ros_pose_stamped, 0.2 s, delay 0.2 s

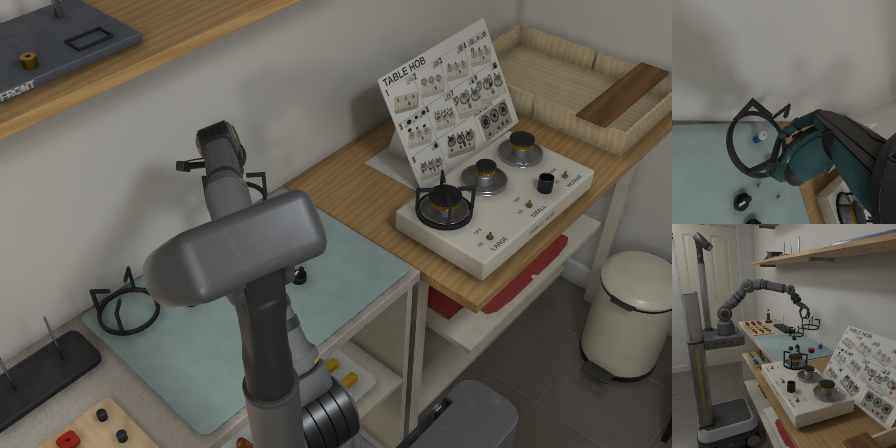R 574 -284 222, 0 1 -100, 62 -78 0, 19, tips 11 19 104, 19 65 106, 4 37 100. Base. Camera -398 406 1159, 53 -53 -66, -73 -69 -3
pose: {position: {x: 0.5744, y: -0.2841, z: 0.2221}, orientation: {x: -0.944, y: -0.330, z: -0.002, w: 0.002}}
gripper: {position: 0.0190}
thumb: {thumb_x: 0.0109, thumb_y: 0.0192, thumb_z: 0.1039}
index: {index_x: 0.0192, index_y: 0.0647, index_z: 0.1058}
middle: {middle_x: 0.0042, middle_y: 0.0368, middle_z: 0.1005}
base: {forward: 0.0000, left: 0.0000, turn_left: 0.000}

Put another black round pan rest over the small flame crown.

pose: {position: {x: 0.5564, y: -0.2995, z: 0.2264}, orientation: {x: -0.944, y: -0.329, z: -0.001, w: 0.002}}
gripper: {position: 0.0043}
thumb: {thumb_x: 0.0169, thumb_y: 0.0421, thumb_z: 0.0969}
index: {index_x: 0.0170, index_y: 0.0416, index_z: 0.0995}
middle: {middle_x: 0.0044, middle_y: 0.0374, middle_z: 0.1008}
base: {forward: 0.0002, left: 0.0002, turn_left: 0.000}
